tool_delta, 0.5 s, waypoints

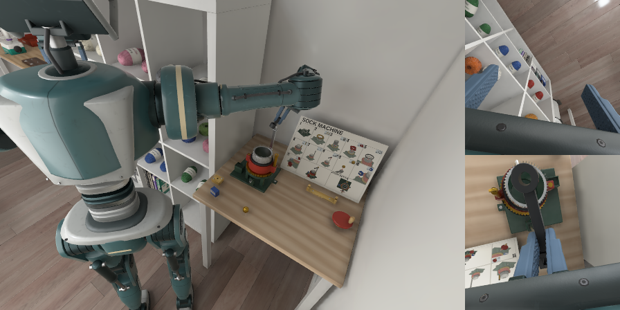R 228 509 832, -34 94 -7, -82 -26 51, 10. L -613 345 888, 0 100 0, -98 0 -20, 110. Base. Camera 801, 4 65 76, 100 -6 0

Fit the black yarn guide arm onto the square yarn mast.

R508503504499501506490 L500500500 B500500500
